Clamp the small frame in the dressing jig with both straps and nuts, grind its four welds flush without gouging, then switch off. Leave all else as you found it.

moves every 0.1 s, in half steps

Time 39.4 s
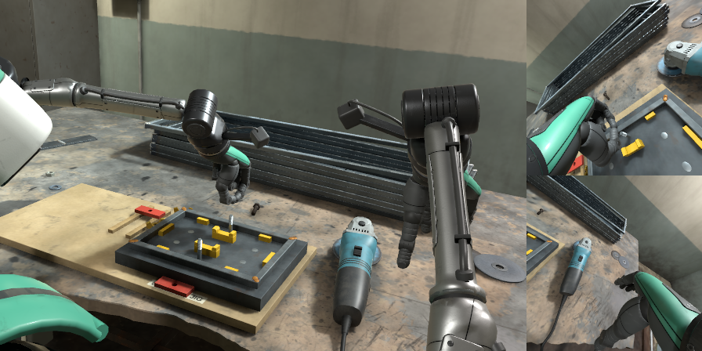C519 R556568394499600500557500582096t515488623i521606624m504606625r487607622l472604602e529566305 L490590470500600500458500409000t518461606i520449608m506456568r490459561l479460555e394539443

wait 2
Lt500498499
L497498497500502500500
L491492487500514500500t500505506i498494507m500500501r500500501l500500501
L485488473500530500500t500522516i496474516m500500504r500500502l500501502
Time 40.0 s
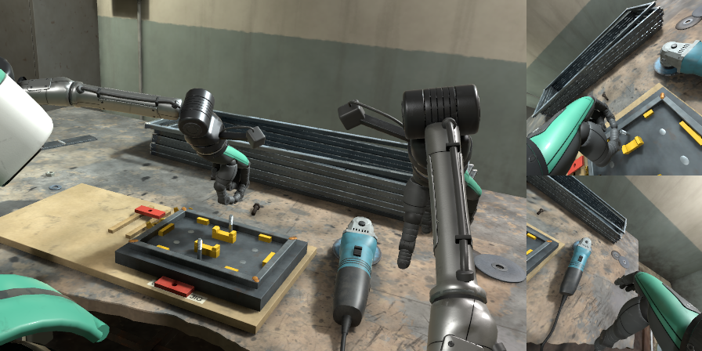C519 R556569394499600500557500582096t515488623i521606624m504606625r487607622l472604602e529566305 L489589468500600500452500412000t518463609i519446612m506456569r490459562l478460555e392538443

L480488464500544500500t499536517i495461516m500500506r500502503l500502503e448496516
L478492459499552498500t500532511i497469509r500501503l501501503e442502518
L476496457499556498500t498519504i499482502r500500502e440510519
L476498457500558500500t498507501i500494500r500500502e445516518
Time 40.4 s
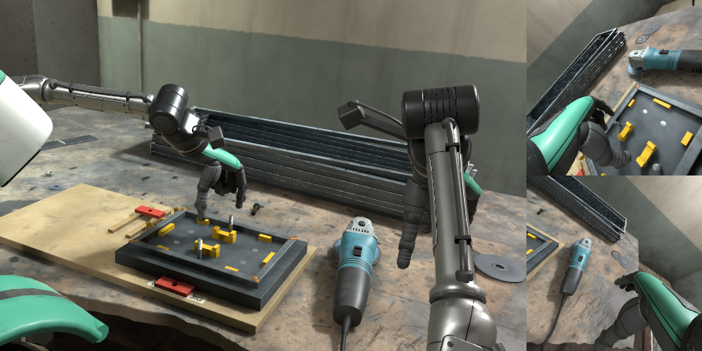C519 R556568394499600500557500582096t515488623i521606624m504606625r487607622l472604602e529566305 L485588460500600500423500436051t517498625i515408625m506456574r490460565l479461559e381539447

L476498457500558500500t498502500r500500501l500500501e455516515
L476500457500558500500e459520514
L476500457497558500500e466524513
L476500457497558500500
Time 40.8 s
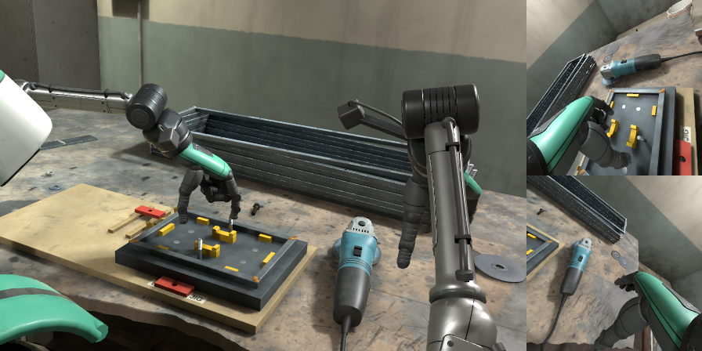C519 R556568394499600500557500582096t515488623i521606624m504606625r487607622l472604602e529566305 L480588451500600500404500473052t515499624i515407625m506456574r490460566l479461559e373543450

L478502459500558500500
L476504460500558500500
L478508461498558501500
L478512461497556500500e491528508
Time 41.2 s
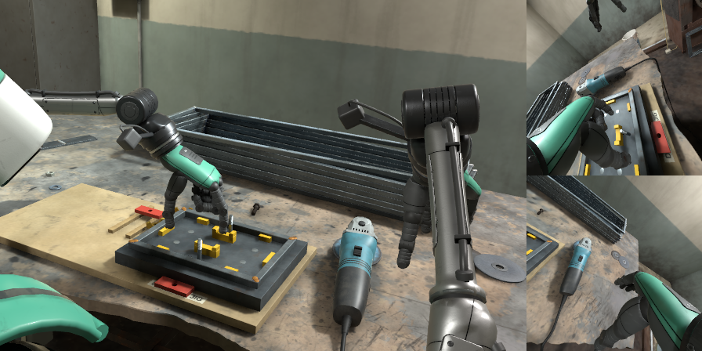C519 R556568394499600500557500582096t515488623i521606624m504606625r487607622l472604602e529566305 L475590443500600500401500514053t515499624i515407625m506456574r490460566l479461559e368549452

L472530448500550500500e487524506
L467544436500540500500e484526506
L470544444500530500500e485522505
L478536461498520501500
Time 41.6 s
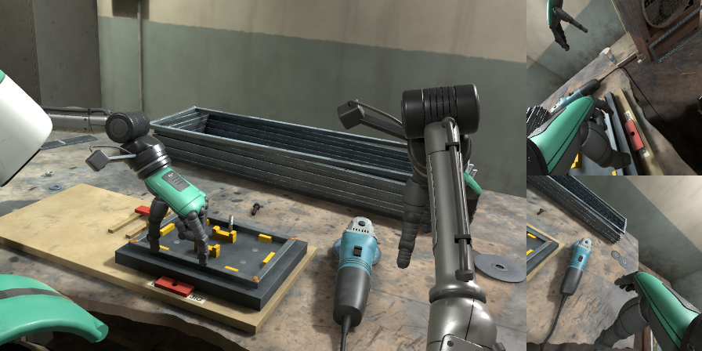C519 R556568394499600500557500582096t515488623i521606624m504606625r487607622l472604602e529566305 L470598432501600501408500540053t515499624i515407625m506456574r490460566l479461559e366554453

L489522481498510501500
hold
hold
hold
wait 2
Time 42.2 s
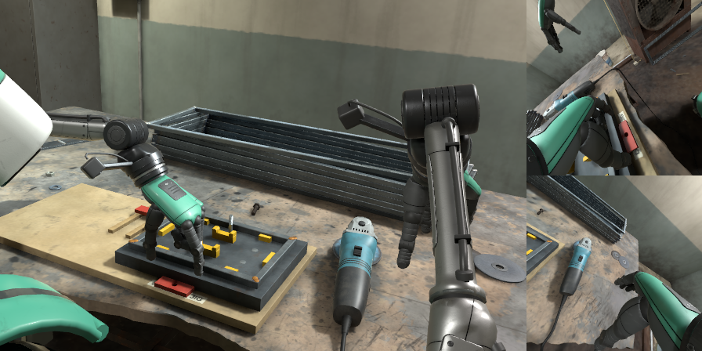C519 R556568394499600500557500582096t515488623i521606624m504606625r487607622l472604602e529566305 L469600430500600500409500542053t515499624i515407625m506456574r490460566l479461559e365555453

hold
L499512498500502500500t500497500i500503500
L499526498t500491501i500508501m500500499r500499499l500500499
L499530498t500497500i500503500m500501500r500499500l500499500
L500526500t500501500i500499500m500500501l500500501
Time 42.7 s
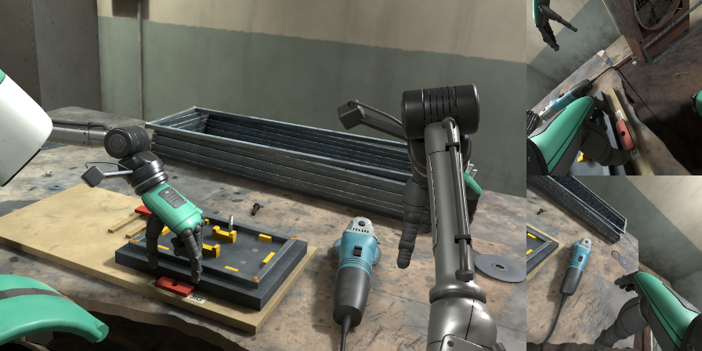C519 R556568394499600500557500582096t515488623i521606624m504606625r487607622l472604602e529566305 L469604430500600500410500543044t515494625i515413626m506456574r490460565l479461559e365557453

L500522500m500500501r500500501l500500501
L500520500t500502500
L499512498
hold
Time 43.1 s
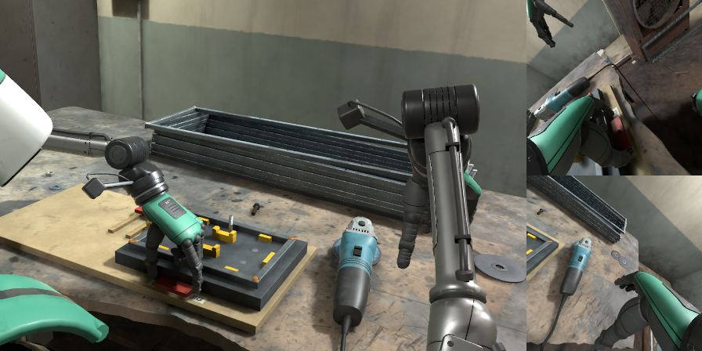C519 R556568394499600500557500582096t515488623i521606624m504606625r487607622l472604602e529566305 L469608430500600500410500543049t515497625i515410626m506457575r490460566l478461560e365559454

hold
hold
L498502501
L498506501
L500510500
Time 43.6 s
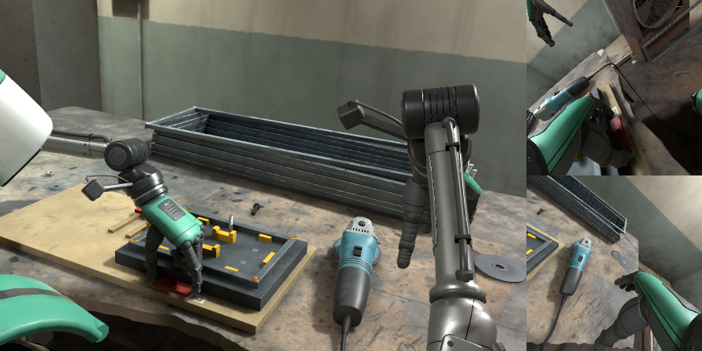C519 R556568394499600500557500582096t515488623i521606624m504606625r487607622l472604602e529566305 L469609430500600500410500543049t515497625i515410626m506457575r490460566l478461560e365559454

L500512500
L500510500
hold
L500500500
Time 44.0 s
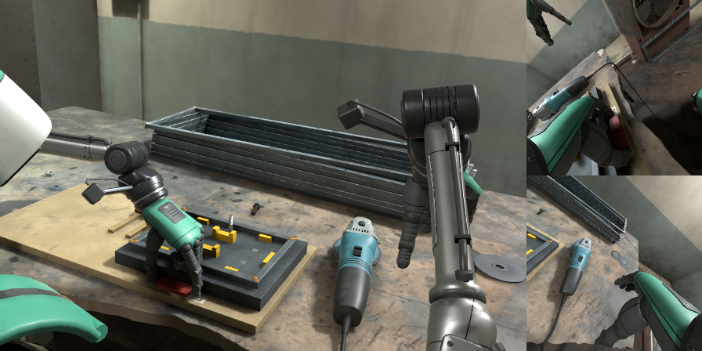C519 R556568394500600500557500582096t515488623i521606624m504606625r487607622l472604602e529566305 L469610430500600500410500543049t515497625i515410626m506457575r490460566l478461560e365560454

hold
hold
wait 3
Lt500497497i500504494
Lt500495492
